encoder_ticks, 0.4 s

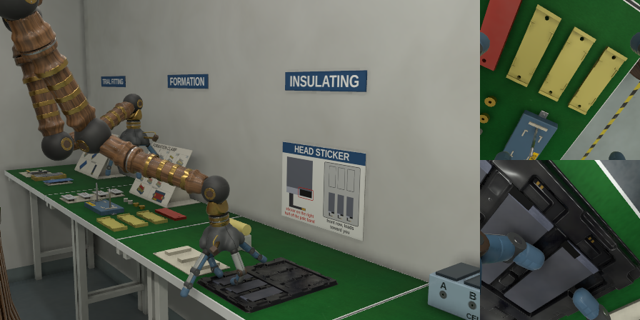R joints -47 33 96 76 -27 -71 -149, 628 -311 10, 13 4 -99, -29 96 0, 51, tips 0 -36 163, 145 0 158, 0 35 163, -143 0 160. L joints -38 10 75 112 -10 -115 49, 479 470 222, 0 0 -100, 0 -100 0, 195, tips 0 110 179, 110 0 179, 0 -110 179, -110 0 179. Torso joints 633. Camera 168 -1693 591, 34 93 -15, 94 -34 0
1509,2423,3141,2910,1744,1246,355,51,0,-36,163,145,0,158,0,35,163,-143,0,160,1615,2159,2897,3326,1931,745,2609,195,0,110,179,110,0,179,0,-110,179,-110,0,179,633

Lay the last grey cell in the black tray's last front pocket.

1518,2439,3120,2960,1712,1178,349,73,0,-46,178,146,0,158,0,50,179,-147,0,156,1615,2158,2897,3326,1931,745,2609,195,0,110,179,110,0,179,0,-110,179,-110,0,179,633
